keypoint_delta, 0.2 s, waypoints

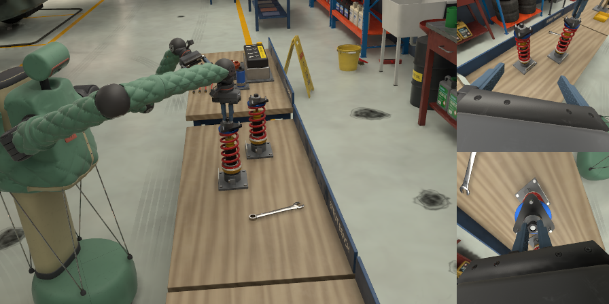R -56 774 1837, 0 100 -1, -93 0 36, 18. L -181 714 2303, 59 50 -63, -78 16 -60, 110. Base. Camera 1825, -3 45 89, 100 7 0

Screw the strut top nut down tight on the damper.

R500500500509499495490499506 L500500500
